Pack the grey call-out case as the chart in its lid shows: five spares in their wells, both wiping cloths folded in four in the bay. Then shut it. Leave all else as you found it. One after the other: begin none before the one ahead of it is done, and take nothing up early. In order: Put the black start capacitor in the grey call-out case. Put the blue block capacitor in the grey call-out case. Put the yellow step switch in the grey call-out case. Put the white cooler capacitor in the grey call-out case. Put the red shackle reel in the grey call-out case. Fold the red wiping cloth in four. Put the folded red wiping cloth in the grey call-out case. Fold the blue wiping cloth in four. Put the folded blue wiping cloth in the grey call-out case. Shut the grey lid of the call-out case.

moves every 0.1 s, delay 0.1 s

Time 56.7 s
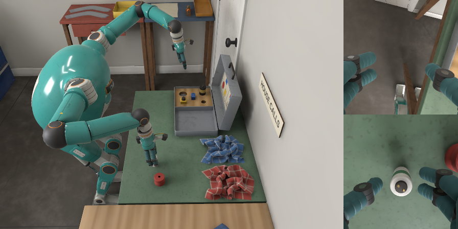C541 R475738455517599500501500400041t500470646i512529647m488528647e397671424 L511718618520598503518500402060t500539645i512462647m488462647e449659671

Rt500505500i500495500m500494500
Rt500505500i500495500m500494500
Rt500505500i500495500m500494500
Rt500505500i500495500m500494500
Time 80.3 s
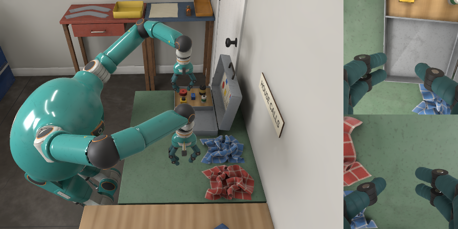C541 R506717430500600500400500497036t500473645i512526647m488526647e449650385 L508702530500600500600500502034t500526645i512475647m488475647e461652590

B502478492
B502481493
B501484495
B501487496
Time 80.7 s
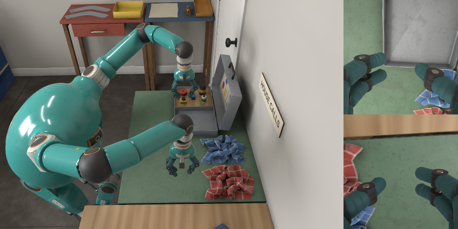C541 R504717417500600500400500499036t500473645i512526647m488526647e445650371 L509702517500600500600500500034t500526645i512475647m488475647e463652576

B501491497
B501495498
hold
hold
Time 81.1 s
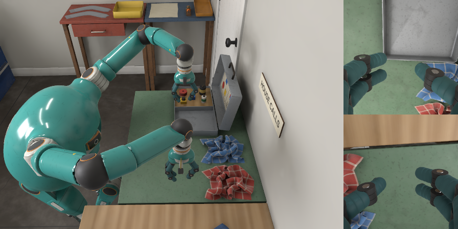C541 R503717413500600500400500500036t500473645i512526647m488526647e444650368 L509702514500600500600500499034t500526645i512475647m488475647e464652573

hold
hold
hold
R518510499499506493500
R535520499497512485500
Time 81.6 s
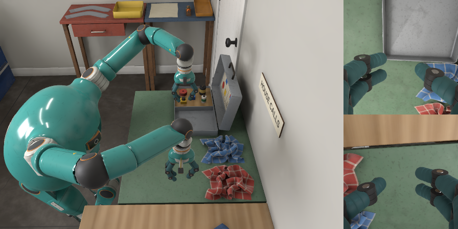C541 R504717414501600500400501501036t500473645i512526647m488526647e445650369 L509702514500600500600500499034t500526645i512475647m488475647e464652573

R541525498496514483500
R542525498496514482500
R542525498497514482500
R541524498497514482500
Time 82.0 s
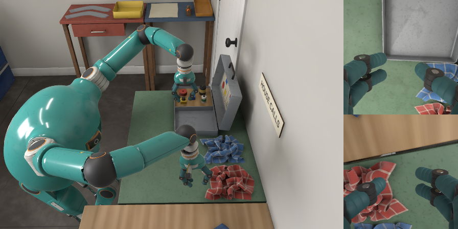C541 R522728412525596492406526521036t500473645i512526647m488526647e451655374 L509702514500600500600500499034t500526645i512475647m488475647e464652573

R537526498497513483500e514509519
R530526499497511486500e514511519
R518525500498506492500
R507524500
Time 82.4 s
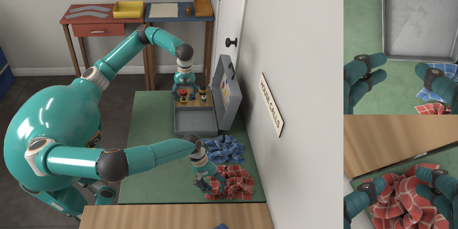C541 R536737412541590482417545534036t500473645i512526647m488526647e455658380 L509702514500600500600500499034t500526645i512475647m488475647e464652573

R501520499
R500514500
R500507500
R500502500
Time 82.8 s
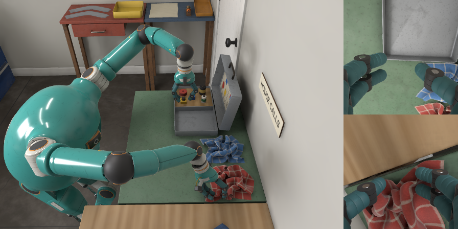C541 R538746412543588481419547535035t500473645i512526647m488525646e458663382 L509702514500600500600500499034t500526645i512475647m488475647e464652573

hold
hold
Rm500502500
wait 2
R498501501
R495501502i500501500m500503501
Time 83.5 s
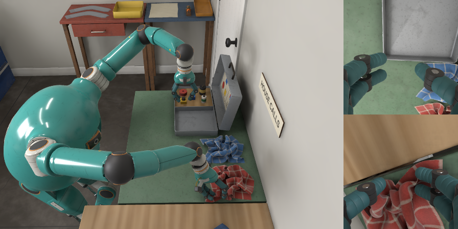C541 R537746412543588482419547535035t500473645i512525647m488525646e458663381 L509702514500600500600500499034t500526645i512475647m488475647e464652573

R491501504
R487501505
R485501506501500501500m500504501
R484501507502500504500m500505501
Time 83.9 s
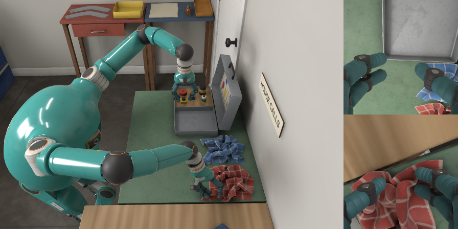C541 R532746414543589482418546535035t500473645i512525646m488524646e457661380 L509702514500600500600500499034t500526645i512475647m488475647e464652573

R484502507503500508500i500502500
R485503506504500512500
R487503505505500514500m500505501
R490504504506500515500m500505502
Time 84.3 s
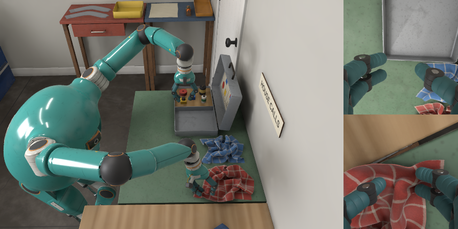C541 R526747417528595488413531537035t500473645i512526646m488525646e456662379 L509702514500600500600500499034t500526645i512475647m488475647e464652573

R493504503507500516500
R495504502507500515500m500505502
R498504502506500514500i500500501
R500504501505500512500
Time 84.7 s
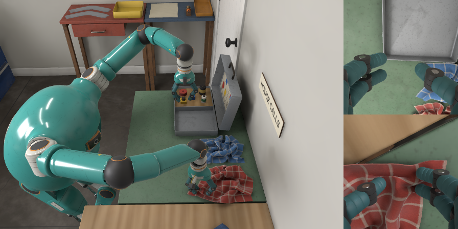C541 R523748418510599496409510540036t500473645i512527646m488526647e458666380 L509702514500600500600500499034t500526645i512475647m488475647e464652573

R501503500503500508500m500505501
Ri500499500
hold
Rm500503500
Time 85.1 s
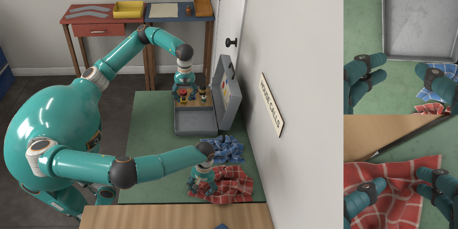C541 R523748418500600500408500540037t500473645i512526647m488528647e460670382 L509702514500600500600500499034t500526645i512475647m488475647e464652573

Rt500501500i500497499m500500501
Rt500504500i500494499m500495499
Rm500494500
Rt500504500i500495500m500494499
Rt500504500i500496500m500494500
Rt500504500i500496500m500495500
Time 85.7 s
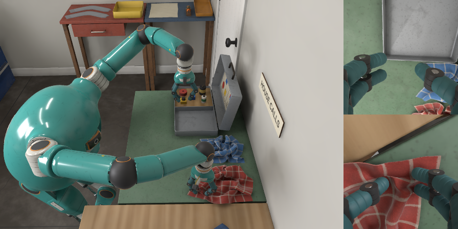C541 R523748418500600500408500540027t500478645i512520646m488523647e460670382 L509702514500600500600500499034t500526645i512475647m488475647e464652573

Rt500504500i500496500m500495500
Rt500504500i500496500m500495500
Rt500504500i500496500m500495500
Rt500504500i500496500m500495500
